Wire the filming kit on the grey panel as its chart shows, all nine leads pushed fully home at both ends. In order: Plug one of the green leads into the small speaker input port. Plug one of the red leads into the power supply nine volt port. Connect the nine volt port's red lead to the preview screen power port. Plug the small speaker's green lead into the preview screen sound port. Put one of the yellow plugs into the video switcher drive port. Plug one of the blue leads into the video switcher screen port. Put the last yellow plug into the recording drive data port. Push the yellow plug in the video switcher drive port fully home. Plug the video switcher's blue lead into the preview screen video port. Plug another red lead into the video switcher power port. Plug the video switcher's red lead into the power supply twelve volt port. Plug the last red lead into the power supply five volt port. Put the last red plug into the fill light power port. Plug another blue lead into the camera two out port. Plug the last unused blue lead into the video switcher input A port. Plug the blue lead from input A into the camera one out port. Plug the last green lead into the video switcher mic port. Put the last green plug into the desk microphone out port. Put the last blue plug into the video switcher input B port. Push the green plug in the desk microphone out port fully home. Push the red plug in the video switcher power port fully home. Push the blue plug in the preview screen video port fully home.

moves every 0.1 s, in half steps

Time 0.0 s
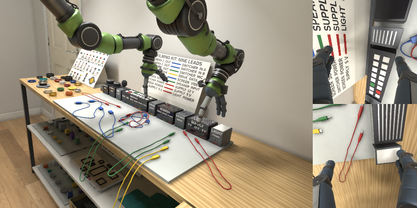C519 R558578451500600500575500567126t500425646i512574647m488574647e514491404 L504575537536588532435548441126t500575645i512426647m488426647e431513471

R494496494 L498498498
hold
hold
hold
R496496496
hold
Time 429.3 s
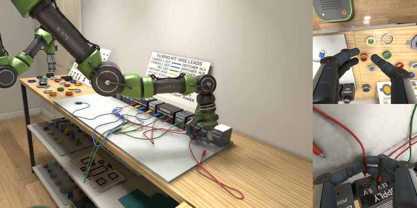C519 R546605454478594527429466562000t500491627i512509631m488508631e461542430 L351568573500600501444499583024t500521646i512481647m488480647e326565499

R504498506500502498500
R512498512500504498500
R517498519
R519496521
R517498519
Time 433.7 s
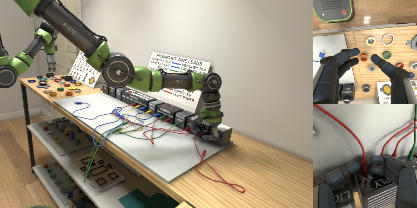C519 R552604460479594527430466563019t500481629i512517630m488518631e469535434 L351568573500600501444499583024t500521646i512481647m488480647e326565499

R485466485
R473452473
R465444459498496498500
R468450447492486494500
R478458437486476487500
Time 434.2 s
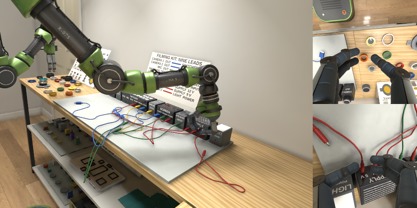C519 R548596453480595525427469561020t500481629i512518630m488518631e463541431 L351568573500600501444499583024t500521646i512481647m488480647e326565499

R496472434481468481500
R508484432477462477500
R516494439477462475500
R518500445479464475500
R516504453483470477500
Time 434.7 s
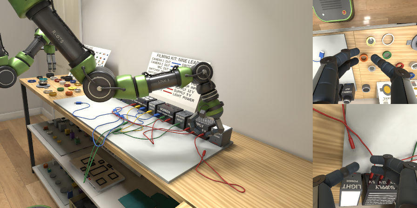C519 R550594441491599507411489545020t500481629i512518630m488518631e456547428 L351568574500600501444499583024t500521646i512481647m488480647e326565499

R514506458485474481500
R509506466489480484500
R507506474492484488500
hold
hold
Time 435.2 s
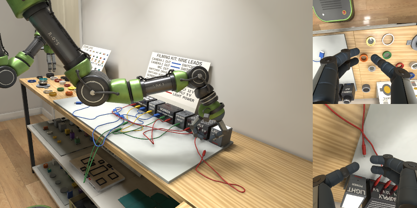C519 R553595435500600501406499534020t500481629i512518630m488518631e452550426 L351568573500600501444499583024t500521646i512481647m488480647e326565499

R498500498498498498500
hold
hold
hold
R496508496
R494518490
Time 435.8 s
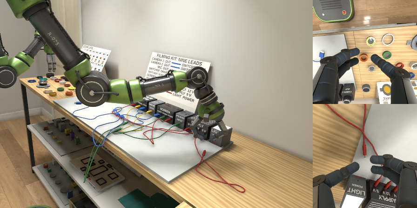C519 R553595435500600500406500534020t500481629i512518630m488518631e451550426 L351568574500600501444499583024t500521646i512481647m488480647e326565499

R493530484
R491538482500498500500
R491544482
R493546486
R494542490
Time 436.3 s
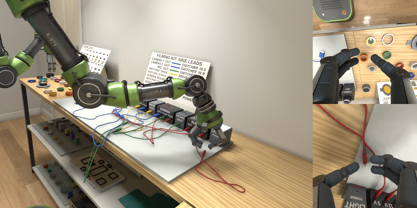C519 R552603432500600500406500533020t500481629i512518630m488518631e450552424 L351568573500600501444499583024t500521646i512481647m488480647e326565499

R496538494
R496528498
R496522498
R498512500
hold
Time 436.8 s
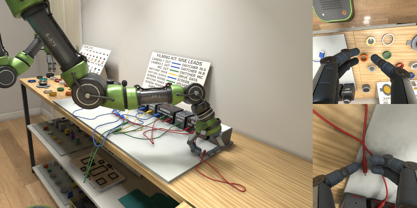C519 R551609431500600500406500533020t500481629i512518630m488518631e449552424 L351568574500600501444499583024t500521646i512481647m488480647e326565499

hold
Ri500500501
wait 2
Rt500505500i500496501m500495500
hold
Rt500505500i500498500m500495499
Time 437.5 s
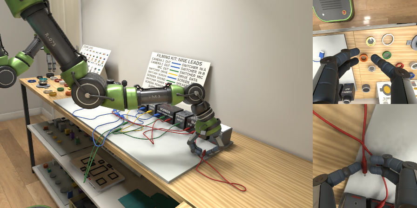C519 R551609431500600500406500533013t500485629i512517631m488514631e449552424 L350568574500600501444500583024t500521646i512481647m488480647e326565499

Rt500505500i500501500m500495500
Rt500505500i500501500m500495500
Rt500502500m500495500
Rt500503499i500498500m500498499
Rt500504498i500496499m500497498
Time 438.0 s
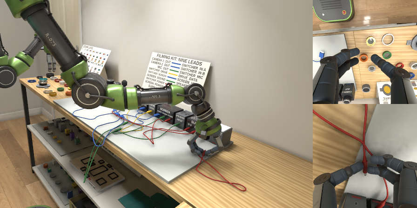C519 R551609431500600500406500533008t500489630i512518630m488511631e449552424 L351568574500600501444499583024t500521646i512481647m488480647e326565499

hold
R498498500
R498494498
R498490498
R498484498
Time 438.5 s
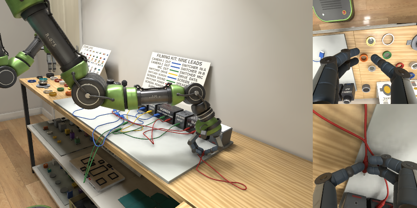C519 R551608431500600500406500533004t500491629i512515629m488510631e449552424 L351568574500600501444499583024t500521646i512481647m488480647e326565499

R498478500t500503499i500498500m500496499
R498468500t500503498m500496498
R498458500t500504498i500498500m500495498
R498452500t500504498i500497499m500495497
R498452500m500494497
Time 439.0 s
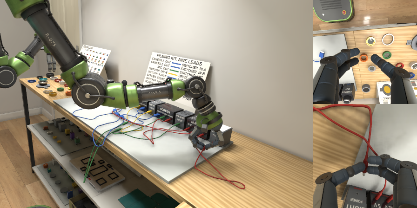C519 R551602431500600500406500533002t500492628i512513630m488510631e449552424 L351568573500600501444499583024t500521646i512481647m488480647e326565499

R498460500t500505497
R498474500i500496498m500493496
Rt500506496
Rm500492496
hold
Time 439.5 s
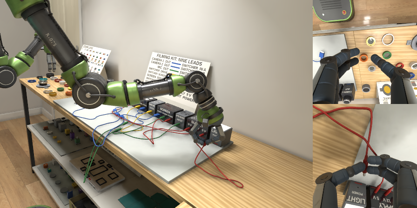C519 R551598431500600500406500533002t500492628i512513630m488510631e450552424 L351568574500600501444499583024t500521646i512481647m488480647e326565499

Rt500507495i500495497m500491495
hold
R498498502500504500500t500508495i500494497
R500496508500510500500
R501498518502520500500t500509494i500493497m500490494
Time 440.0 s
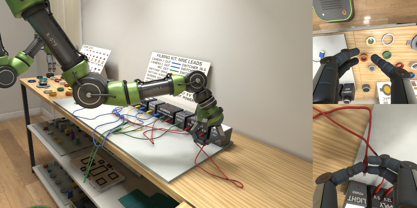C519 R551598432500600500407500536002t500492628i512513629m488510631e450552424 L351568573500600501444499583024t500521646i512481647m488480647e326565499

R501500526502530500500
R503504532500536500500t500510493i500493496m500489493
R507510536500538500500
R513518536500532500500
R519524535t500512493i500492496m500487493
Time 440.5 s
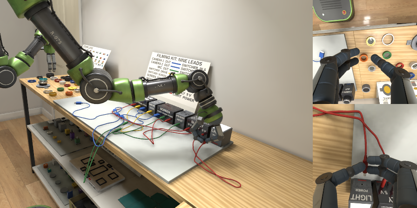C519 R553600438500600501417500555002t500492628i512512629m488510631e453549428 L351568574500600501444499583024t500521646i512481647m488480647e326565499

R521526531500512500500
R519526525t500512492m500487492
R515518519t500513491i500491495m500486491
R508510510
Rt500514489i500490494m500485490
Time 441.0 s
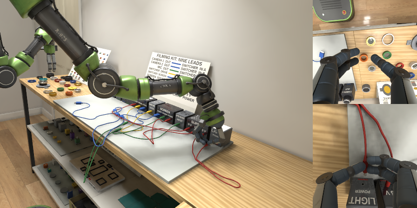C519 R557605442499600500419499558001t500493628i512512630m488510632e458545431 L351568574500600501444499583024t500521646i512481647m488480647e326565499

hold
hold
R502498502500504498500
R506498504500508498500
R510498508500512498500
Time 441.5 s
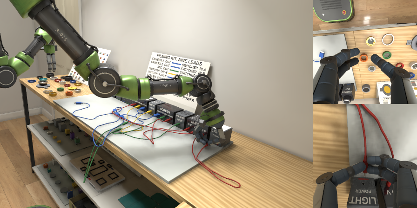C519 R557605443500600500420500560001t500493628i512512630m488510632e459544432 L351568573500600501444499583024t500521646i512481647m488480647e326565499

R510498510500514498500
R513498515
R515498517
R517496519
R513496517
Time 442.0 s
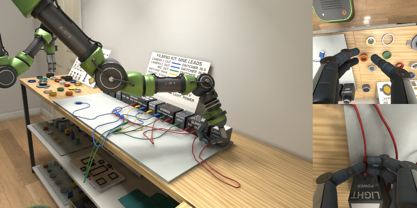C519 R560605446501600500424500564001t500493628i512512630m488510632e463540434 L351568574500600501444499583024t500521646i512481647m488480647e326565499

R510498512
R508498510
R506498508
R506496508
R506494506500500500500
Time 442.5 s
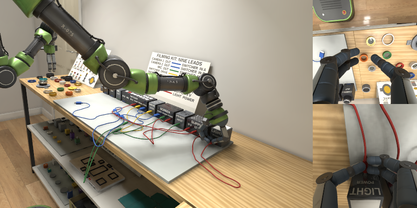C519 R562605447501600500424500564001t500493628i512512629m488510632e465538435 L351568573500600501444499583024t500521646i512481647m488480647e326565499

R506494506
R504494506
hold
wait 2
R504494508i500491496m500484489
R506492508
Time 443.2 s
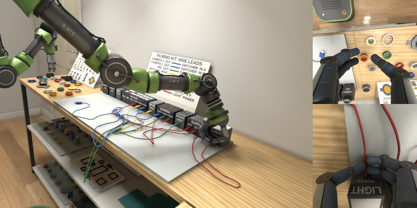C519 R563605448500600500424500565001t500493628i512512629m488510632e467536436 L351568573500600501444499583024t500521646i512481647m488480647e326565499

R510492512
R512490512
R511492514
R511492516
R513494517
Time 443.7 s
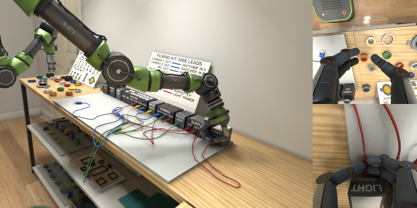C519 R564605448500600500424500565001t500493628i512512630m488510632e468534436 L350568573500600501444499583024t500521646i512481647m488480647e326565499

R513494519
hold
Ri500490494m500485490
R502494506
R494496498
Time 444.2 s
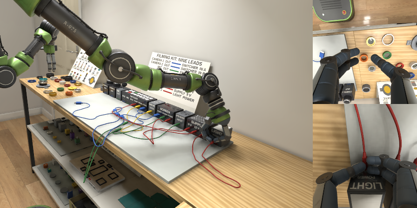C519 R564605449500600500424500565001t500493628i512511629m488510632e470533437 L350568573500600501444499583024t500521646i512481647m488480647e326565500

R490496496
R488498494
hold
R488498496
hold
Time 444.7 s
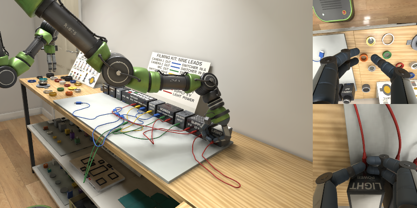C519 R564604449501600501424500564001t500493628i512511629m488510632e467536436 L351568574500600501444499583024t500521646i512481647m488480647e326565499

hold
hold
R492498498t500511492i500493496m500489493
R496498500t500504498i500497499m500496498
Rt500499500i500501500m500501500
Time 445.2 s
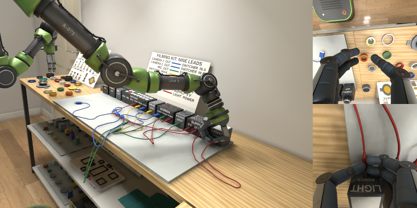C519 R563605448501600500424500565001t500492628i512511629m488510632e467536436 L350568573500600501444499583024t500521646i512481647m488480647e326565499

R500498504t500498500i500502500m500502500
Rt500496500i500504500m500503500
Rt500495500i500505500m500505500
Rt500493501i500505501m500506500
Rt500494501i500502501m500504499
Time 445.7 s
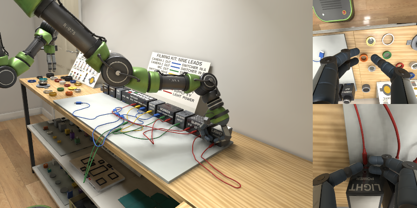C519 R563605449501600500423500564012t500487628i512516630m488515632e467536436 L351568574500600501444499583024t500521646i512481647m488480647e326565499

hold
hold
R494496496500506500500t500499500
R490494492500510502500
R488500490498514502500
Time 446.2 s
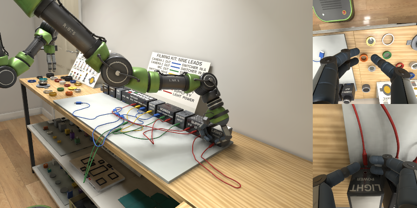C519 R563604448500600500425500567017t500482629i512517630m488517631e467536436 L351568574500600501444499583024t500521646i512481647m488480647e326565499

R488508490498512502500
R490518492
R494524496500504500500
R496524498
R498518498
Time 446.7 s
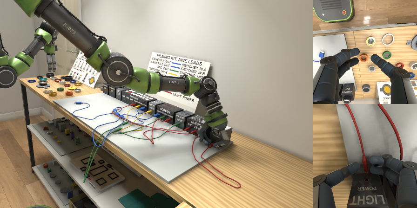C519 R562608447500600500429500570017t500482629i512517630m488517631e468535436 L351568574500600501444499583024t500521646i512481647m488480647e326565499

R496512500
hold
R496502500t500499501
hold
hold
Rt500504501i500495500m500495500
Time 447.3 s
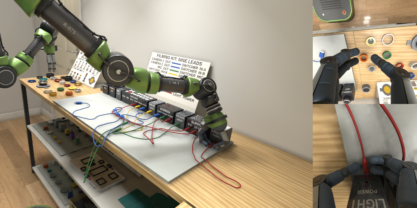C519 R562609447500600500429500570017t500483629i512517630m488517631e468535436 L350568574500600501444499583024t500521646i512481647m488480647e326565499

hold
Rt500504500i500495500m500495500
Rt500505500i500495500m500495500
Rt500505500i500495500m500499500
Rt500505500i500495500m500501500
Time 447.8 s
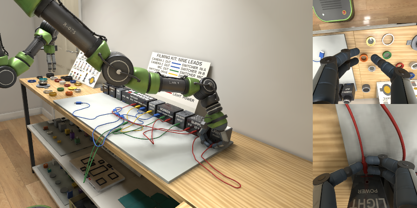C519 R562609447500600500429500570006t500488630i512509631m488512631e468535436 L351568574500600501444499583024t500521646i512481647m488480647e326565499

Rt500501500i500500499m500499500
Rt500506496i500496497m500493497
Rt500512491i500491494m500488494
Rt500516488i500488492m500486492
R496496500t500514490i500488493
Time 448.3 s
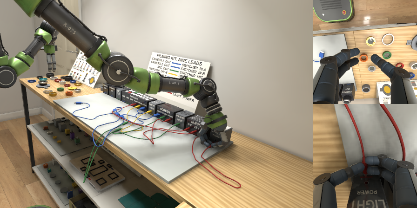C519 R562609447500600500429500570001t500491626i512509630m488510630e468535436 L351568574500600501444499583024t500521646i512481647m488480647e326565499

R498490500t500513492
R498482500t500512493
R498474500t500511493i500489494m500489494
R498466500t500508495i500491495m500491495
R498456500
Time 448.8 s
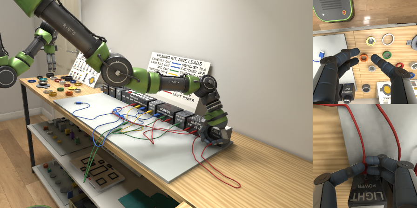C519 R562606447500600500429500570001t500491626i512509630m488509630e467536436 L351568573500600501444499583024t500521646i512481647m488480647e326565499

R498452500
R498452498
R498460498
hold
R496486500
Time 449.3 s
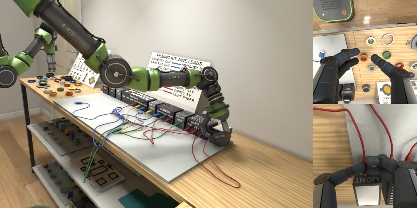C519 R562599447500600500429500570001t500491626i512509630m488509630e466537436 L351568573500600501444499583024t500521646i512481647m488480647e326565499

hold
hold
hold
R486496489
R477496479
R461498467502500498500
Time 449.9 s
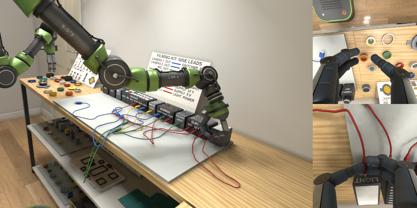C519 R561598446500600500429500570001t500491626i512509630m488509630e465538435 L351568574500600501444499583024t500521646i512481647m488480647e326565499

R453502460502500496500
R455512464
R467520475502500498500
R486526491502500498500
R504530504
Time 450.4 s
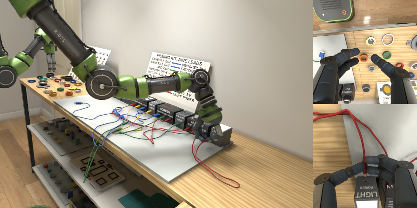C519 R554601440502600501429500570001t500491626i512509630m488509630e457546431 L350568573500600501444499583024t500521646i512481647m488480647e326565499

R514526513
R515522515
hold
R502506506
hold
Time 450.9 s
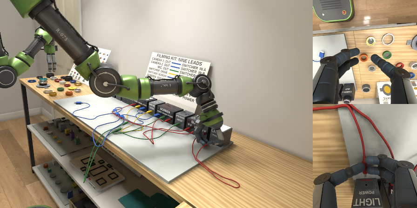C519 R556605442502600502429500570001t500491626i512509630m488509630e459544432 L351568574500600501444499583024t500521646i512481647m488480647e326565499

hold
hold
R506498506500498500500
R512498512
R517496519
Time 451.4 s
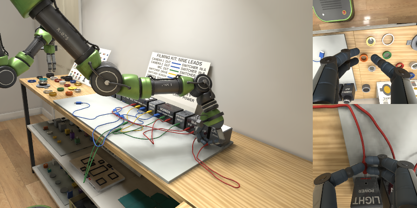C519 R558605444502600502428500570001t500491626i512509630m488509630e460543432 L351568573500600501444499583024t500521646i512481647m488480647e326565499

R519498521
R517496519
R515498517
R512496512
R510496510
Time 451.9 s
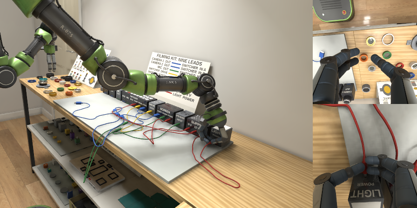C519 R561605447502600502428500569001t500491626i512509630m488509630e465539435 L351568574500600501444499583024t500521646i512481647m488480647e326565499

R508496508
R508494508
R508494508
R508494510t500510495i500490494m500490494
R510494510t500511493i500488493m500489493
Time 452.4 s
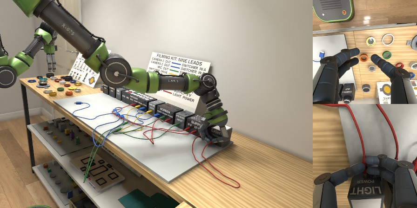C519 R562605448501600501428500569001t500492626i512509630m488509630e467536436 L350568573500600501444499583024t500521646i512481647m488480647e326565499

R512494512t500512492i500487492m500487492
R514494513
R513494515
R515494517
R513494515
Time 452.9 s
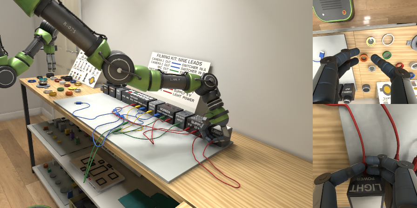C519 R564605449501600501428500569000t500492626i512509630m488509630e469534437 L350568573500600501444499583024t500521646i512481647m488480647e326565500

R512492512
R512490512
hold
hold
R504492506
R498492498
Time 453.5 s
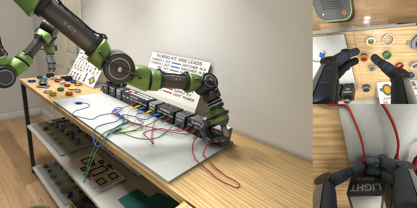C519 R564605449501600501428500569000t500492626i512509630m488509630e469533437 L350568573500600501444499583024t500521646i512481647m488480647e326565500

R494494496
R492494494
R492494496
hold
hold
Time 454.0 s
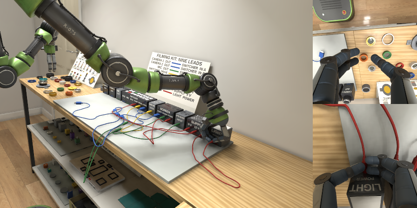C519 R563605449502600502428500569000t500492626i512509631m488509630e467536436 L351568574500600501444499583024t500521646i512481647m488480647e326565499

hold
hold
R496496498t500510494i500490494m500491494
R496496500t500503498i500496498m500497498
Rt500499500i500501500m500501500
Rt500498500i500502500m500502500
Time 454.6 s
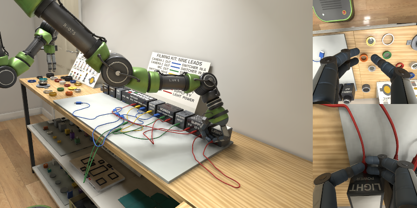C519 R563604449502600502428500569002t500491627i512510631m488510631e467536436 L351568574500600501444499583024t500521646i512481647m488480647e326565499

Rt500497500i500504500m500503500
Rt500496500i500505500m500504500
Rt500493502i500506500m500506500
Rt500495502
Rt500496502
